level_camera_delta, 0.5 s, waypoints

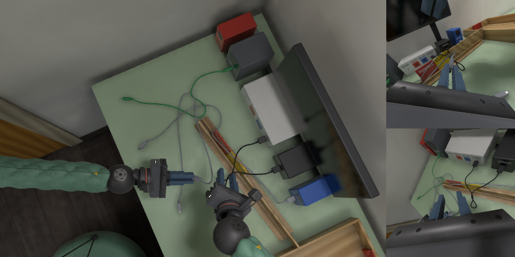R 112 1118 44, 2 71 71, 86 35 -38, 29. L 11 1234 42, 99 17 2, -7 53 -84, 9. Base. Camera 2133, 2 99 16, 100 -2 0

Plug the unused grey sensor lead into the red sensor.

R500500500 L518491528530550490491 B500500500
